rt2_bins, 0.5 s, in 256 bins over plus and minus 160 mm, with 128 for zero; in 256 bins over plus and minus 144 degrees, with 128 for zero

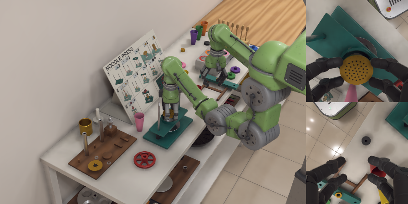R 539 -75 150, 0 1 -100, 56 83 1, 39, tips 18 -28 146, 18 27 146, -18 28 147, -18 -27 147. L 531 192 93, 0 0 -100, -85 52 0, 43, tips 19 29 131, 18 -30 131, -18 -30 131, -18 28 131. Base. Camera -477 1083 1216, 62 -49 -62, -61 -79 1

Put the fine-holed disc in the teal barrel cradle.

0 128 128 128 128 128 128 175 128 128 128 128 128 128 128 128 128 128 128 128 128 128 117 128 128 128 199 128 128 128 128 128 128 128 128 128 128 128 128 128 128 128
